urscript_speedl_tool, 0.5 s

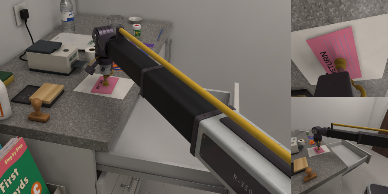R -135 588 1044, -1 100 3, 97 2 -23, 40. Camera 1459, 1 52 85, 100 -2 0

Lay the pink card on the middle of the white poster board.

speedl(in_tool([0.002, -0.002, -0.068, 0.07, 0.04, 0.00]), a=5)
rq_move(0)
